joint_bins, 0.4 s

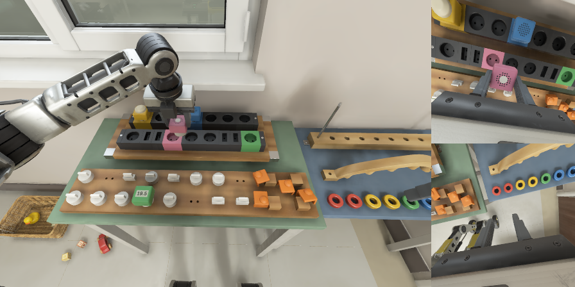R joints 82 110 -88 138 -97 76 -151, 268 -392 207, 17 0 -98, 0 -100 0, 40. L joints 62 29 -63 97 58 -99 58, 485 118 168, 17 0 -99, 0 -100 0, 47. Torso joints 454. Base. Head 2 52. Camera 116 2 541, 62 2 -78, 3 -100 0

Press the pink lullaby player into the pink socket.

128 128 128 128 128 128 128 93 122 138 129 115 125 143 109 85 128 128 128 128 128 128
